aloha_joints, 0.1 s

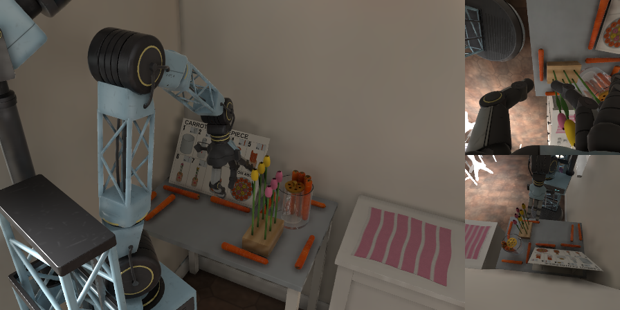R joints 24 3 40 128 -12 50 11, 501 81 1014, 4 -12 -99, 98 21 2, 33, tips 0 -29 176, 30 124 157, 0 27 178, -30 125 157. Torso joints 414. Base. Camera -316 -678 1806, 64 57 -51, 68 -74 2
[0.424, 0.051, 0.700, 2.229, -0.206, 0.874, 0.196, 0.22, 0.000, -0.029, 0.176, 0.030, 0.124, 0.157, 0.000, 0.027, 0.178, -0.030, 0.125, 0.157, 0.414, 0.000, 0.000, 0.000]

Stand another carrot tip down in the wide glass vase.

[0.382, 0.142, 0.687, 2.284, -0.322, 0.764, 0.312, 0.22, 0.000, -0.029, 0.176, 0.030, 0.124, 0.157, 0.000, 0.027, 0.177, -0.030, 0.125, 0.157, 0.414, 0.000, 0.000, 0.000]
